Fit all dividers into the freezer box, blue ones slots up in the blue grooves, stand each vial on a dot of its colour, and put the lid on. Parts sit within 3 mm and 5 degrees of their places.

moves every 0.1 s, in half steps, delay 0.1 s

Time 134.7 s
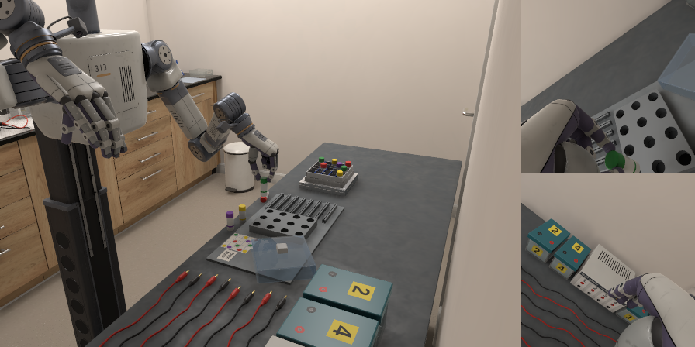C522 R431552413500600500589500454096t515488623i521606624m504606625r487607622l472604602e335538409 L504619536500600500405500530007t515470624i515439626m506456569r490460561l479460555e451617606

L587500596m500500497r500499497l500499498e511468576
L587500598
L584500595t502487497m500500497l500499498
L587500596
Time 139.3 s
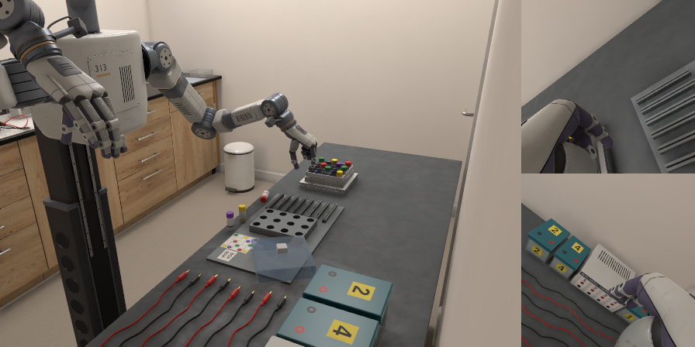C522 R431552413500600500589500454096t515488623i521606624m504606625r487607622l472604602e335538409 L533629575501600500406501535018t515476624i515430626m507456573r491460564l478461559e449607633

L409500419498506501500
L409500419
L409500419499506502500
L409500419501506502500
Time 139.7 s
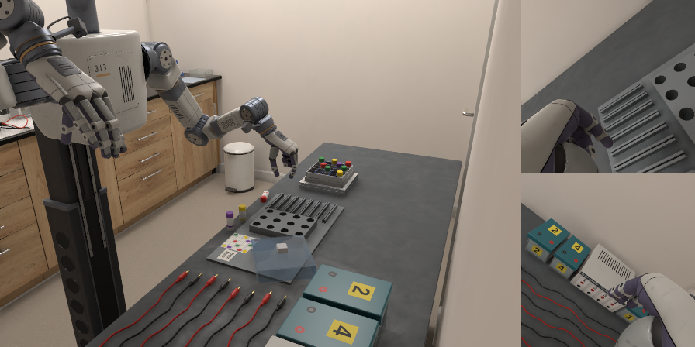C522 R431552413500600500589500454096t515488623i521606624m504606625r487607622l472604602e335538409 L516629560501600500408501538019t515476624i515430626m507456574r491460566l478461559e443612628

L410500421501506502500
L409500419500506500500
L409500419500506500500
L409504419501506502500
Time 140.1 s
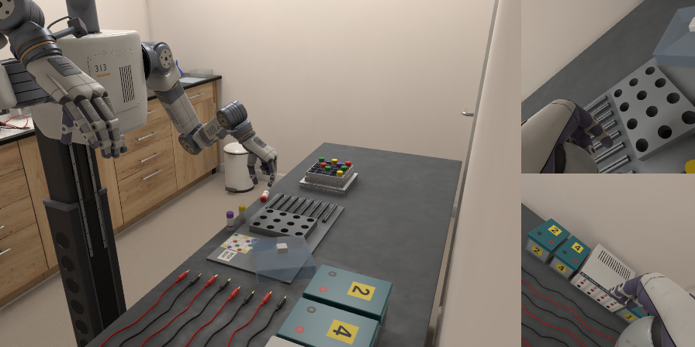C522 R431552413500600500589500454096t515488623i521606624m504606625r487607622l472604602e335538409 L499628544501600500409501542019t515476624i515430626m507456574r491460566l478461559e439617619

L412508421499506502500
L423520430
L434528442500504500500
L456532462
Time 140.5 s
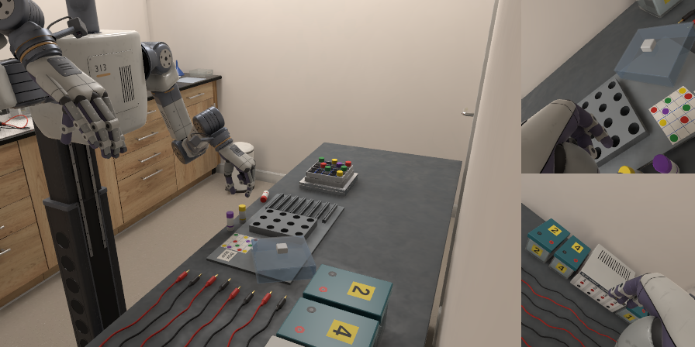C522 R431552413500600500589500454096t515488623i521606624m504606625r487607622l472604602e335538409 L482630529500600500411500545019t515476624i515430626m507456574r491460566l478461559e434622608

L476530480
L492520494
L498510499
hold
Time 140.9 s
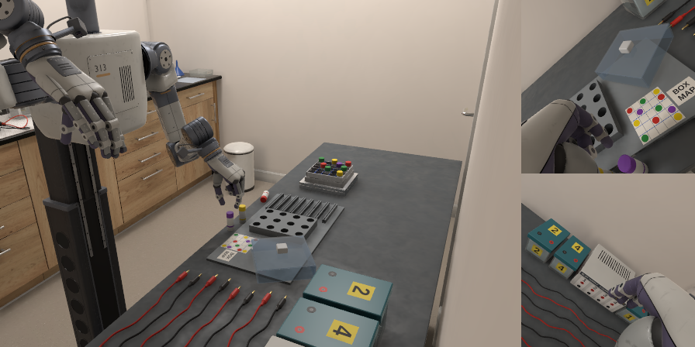C522 R431552413500600500589500454096t515488623i521606624m504606625r487607622l472604602e335538409 L476635524500600500411500546019t515476624i515430626m507456574r491460566l478461559e430623606

hold
hold
L502520499t500497499i500503499
L502538499t500492499i500508499m500500498r499500498l501500498
L500540500t500495500i500504500m499500500r499500500l501500500
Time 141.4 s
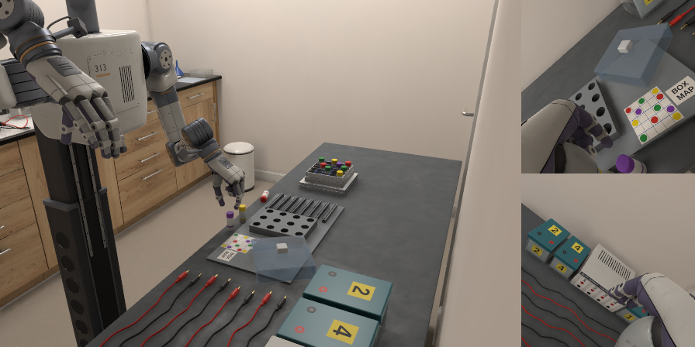C522 R431552413500600500589500454096t515488623i521606624m504606625r487607622l472604602e335538409 L476636524500600500411500546018t515476624i515430625m507456574r491460566l478461559e429623606

L500526500i500503501
L500512500t500498501i500503501m500500501l500500501
L500504500t500497500i500505500r500500501
L500484500t500496500i500507500
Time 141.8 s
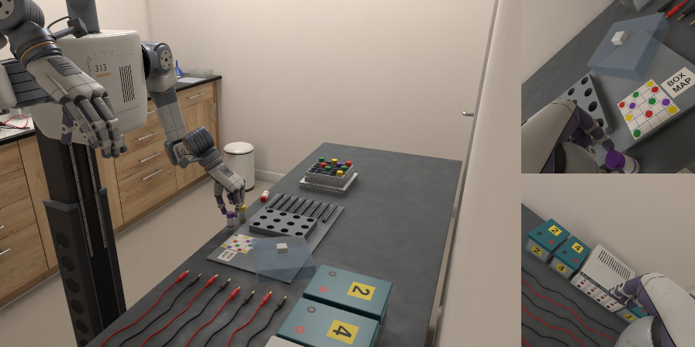C522 R431552413500600500589500454096t515488623i521606624m504606625r487607622l472604602e335538409 L476642524500600500411500546010t515471624i516435626m506456574r490460566l479461559e428623608

L502462501t500498499i500504499
L507428504t500492498i501508497m500500499r500500498l500500499
L514406513t501487496i502512495m500500497r500500497l501500497
L534404532t501486496i502513496
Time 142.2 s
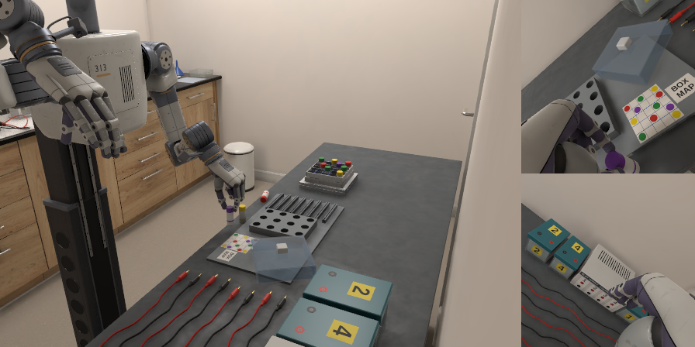C522 R431552413500600500589500454096t515488623i521606624m504606625r487607622l472604602e335538409 L477636524500600500411500546008t515470624i515438626m506456574r490460566l479461559e429623606

L556422553t501486496m500500497r500500497
L576450572m500500497r500500497l501500498
L585472580m500500497l500500498
L588488584m500500497r500500497l500500498
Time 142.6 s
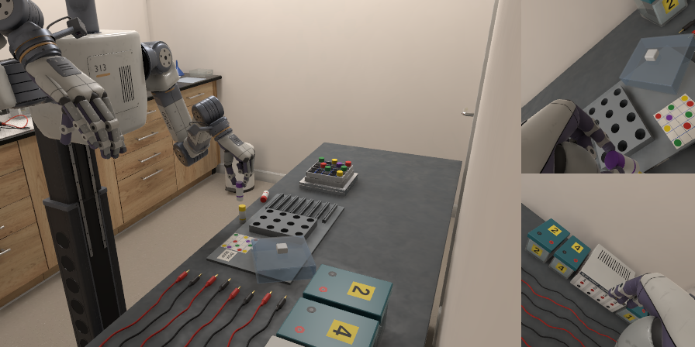C522 R431552412500600500589500454096t515488623i521606624m504606625r487607622l472604602e335538409 L486621533500600500411500546007t515469624i515439626m507456570r490460562l479461556e439621606

L590496585m500500497l500500498e524472572
L588500586499500498500m500500497r500499497l500499498
L590500585
L588500586m500500497r500499498l500499498
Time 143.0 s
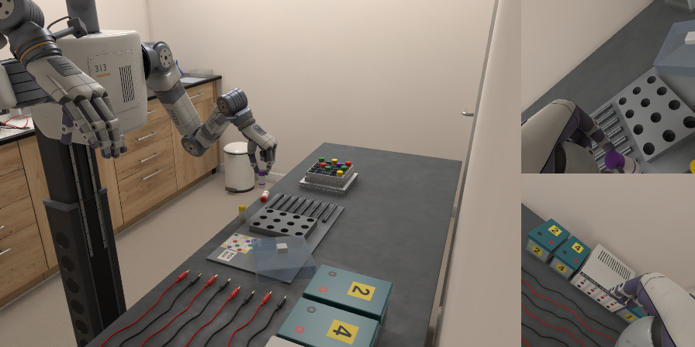C522 R431552413500600500589500454096t515488623i521606624m504606625r487607622l472604602e335538409 L502619549500600500411500546007t515469624i515439626m507456566r490460559l479460554e443616618

L590500585
L588500584
L588500584499500498500m500499499r500499499l500499499
L590500585
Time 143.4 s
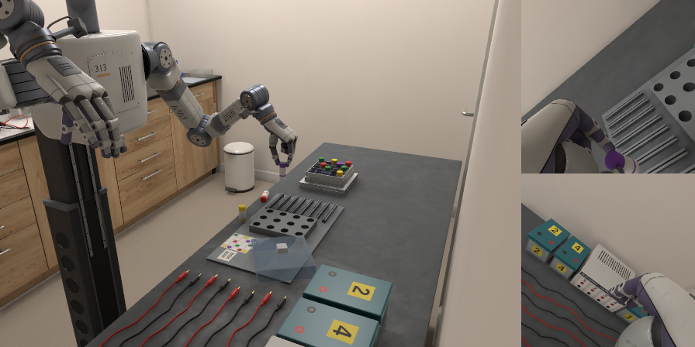C522 R431552413500600500589500454096t515488623i521606624m504606625r487607622l472604602e335538409 L519619565500600500411501546007t515469624i515439626m507456564r490459557l478459552e446611628

L590500585
L590502585r500499499
L585504582
L579504576499500498500
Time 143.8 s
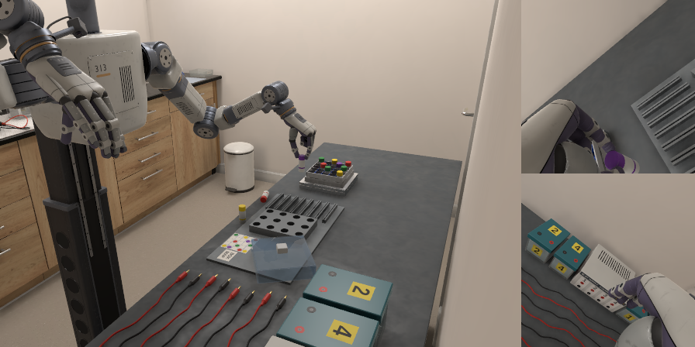C522 R431552413500600500589500454096t515488623i521606624m504606625r487607622l472604602e335538409 L536619581501600499411501546008t515469624i515439626m507455563r490458556l478458551e451605634

L568504564
L548508547
L531510531
L514508515
